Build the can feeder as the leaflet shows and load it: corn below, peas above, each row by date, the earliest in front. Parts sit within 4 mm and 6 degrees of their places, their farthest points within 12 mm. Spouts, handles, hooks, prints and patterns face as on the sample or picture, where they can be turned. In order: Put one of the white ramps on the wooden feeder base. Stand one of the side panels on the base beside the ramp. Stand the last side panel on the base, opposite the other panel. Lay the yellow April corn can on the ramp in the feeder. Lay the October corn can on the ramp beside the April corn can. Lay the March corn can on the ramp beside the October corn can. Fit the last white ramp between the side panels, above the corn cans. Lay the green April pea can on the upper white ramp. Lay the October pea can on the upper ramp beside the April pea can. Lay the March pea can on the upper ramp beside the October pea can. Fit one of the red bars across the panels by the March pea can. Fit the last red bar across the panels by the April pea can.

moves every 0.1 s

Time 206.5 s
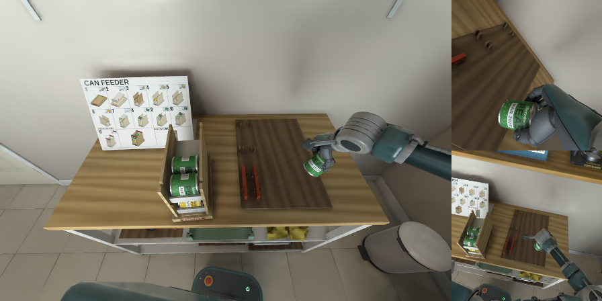C552 R579621336518597484495518598057t516509625i521581625m504581625r487577622l472587610e620554253 E509552

R486508527499493535500
R487514523501493534500
R489518520503494534500
R491522516504496533500t501540490i500477496l500501500
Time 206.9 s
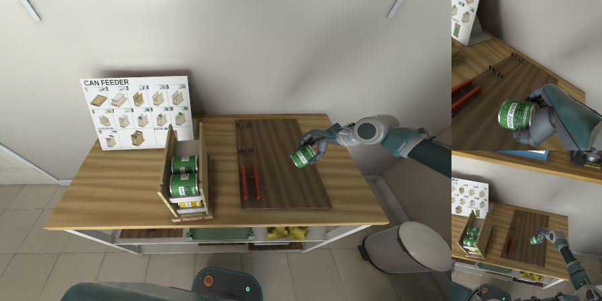C552 R572627346470594484478509597057t516509625i521581625m504581625r487577622l472587610e620559254 E509552

R492525513504497533500
R493528509504497531500
R495528506504497529500
R496523503504497524500
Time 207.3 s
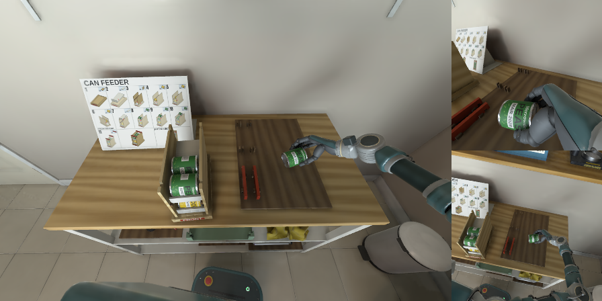C552 R569638351433573486473493596057t516509625i521581625m504581625r488577622l472588610e616576256 E509552

R497516500504498517500
R498509499502499510500
R498504498501500505500
hold
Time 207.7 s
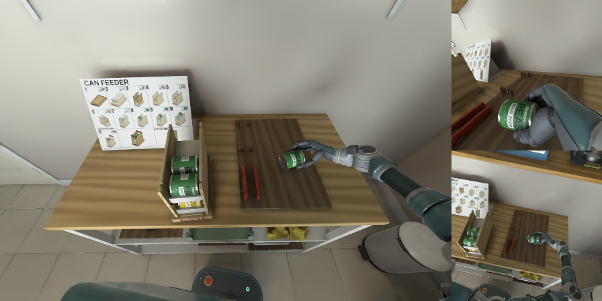C552 R568641351424564488473486595057t516509625i521581625m504581625r488577622l472588610e612585258 E509552

hold
hold
R499501500
R498504500e496508503
R497509500499499501500e492514504
